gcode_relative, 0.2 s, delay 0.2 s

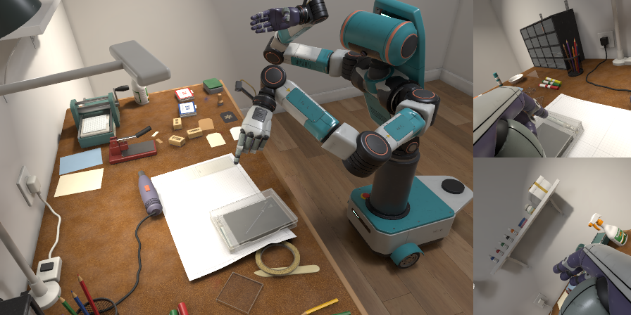R 516 -140 362, 68 73 7, 74 -67 -8, 93, tips 15 -10 122, 21 103 119, 4 105 123, -13 105 119, -28 101 98. L 746 249 134, 42 4 -91, -39 -89 -22, 65, tips 14 10 122, 15 -103 119, 6 -36 87, -8 -31 78, -18 -32 70. Camera 931 1040 710, -18 -79 -59, -96 27 -8

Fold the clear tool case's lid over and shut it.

M2
